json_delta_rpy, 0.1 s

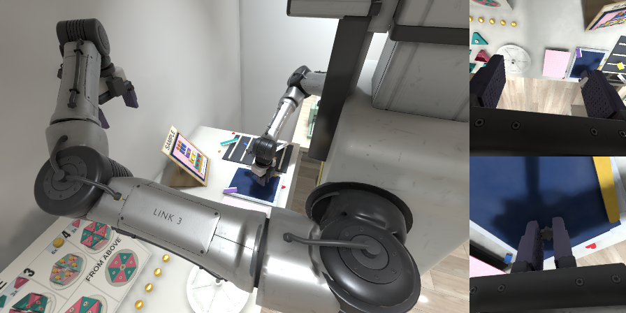R 287 -254 37, 0 0 -100, -40 -92 0, 15. L 606 35 465, 0 0 -100, 0 -100 0, 94. Base. Camera 111 383 763, 32 -67 -67, -92 -40 -4

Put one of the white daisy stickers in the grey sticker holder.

{"right": {"position": {"x": -1.1, "y": -16.7, "z": 1.9}, "rotation": {"roll": 0.0, "pitch": 0.0, "yaw": 3.3}, "grip": 0.00}}
